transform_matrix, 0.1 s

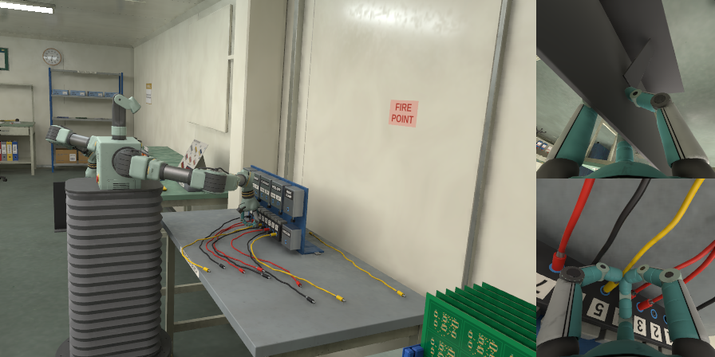R 610 -218 41, 21 0 -98, -12 99 -2, 1, tips 0 -14 133, 6 3 134, -4 2 134. L -64 678 51, -2 25 -97, 3 -97 -25, 0, tips 0 7 146, 5 -6 146, -4 -6 145. Base. Camera -179 -2113 650, 40 90 -18, 91 -40 6
right matrix: -0.970 -0.116 0.214 0.610 -0.118 0.993 0.002 -0.218 -0.213 -0.023 -0.977 0.041; gripper: 0.001; thumb: 0.000 -0.014 0.133; index: 0.006 0.003 0.134; middle: -0.004 0.002 0.134
left matrix: 0.999 0.033 -0.017 -0.064 0.036 -0.967 0.254 0.678 -0.008 -0.254 -0.967 0.051; gripper: 0.000; thumb: 0.000 0.007 0.146; index: 0.005 -0.006 0.146; middle: -0.004 -0.006 0.145
base: 0.000 0.000 0.000

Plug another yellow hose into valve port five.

right matrix: -0.919 -0.110 0.379 0.615 -0.119 0.993 0.001 -0.220 -0.376 -0.044 -0.925 0.042; gripper: 0.017; thumb: 0.000 0.005 0.118; index: -0.018 -0.011 0.108; middle: 0.021 -0.012 0.107
left matrix: 0.999 0.033 -0.017 -0.064 0.036 -0.966 0.256 0.677 -0.008 -0.257 -0.966 0.055; gripper: 0.057; thumb: 0.000 -0.031 0.114; index: -0.035 0.021 0.097; middle: 0.034 0.020 0.099
